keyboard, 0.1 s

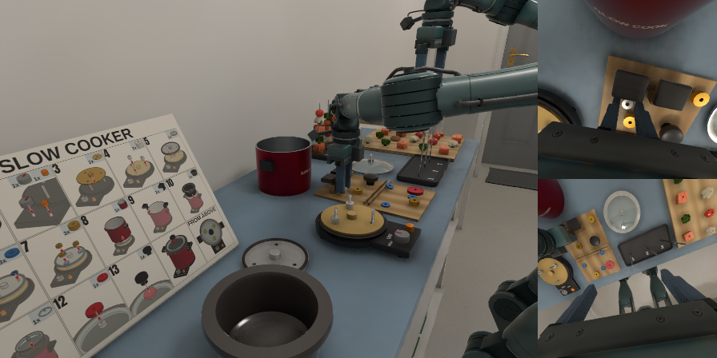R 404 113 896, 0 100 0, 70 0 71, 110. L 182 369 821, 0 100 -1, 59 1 80, 25. Base. Camera 399, -2 38 92, 100 4 0

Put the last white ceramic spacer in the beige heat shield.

L> f1
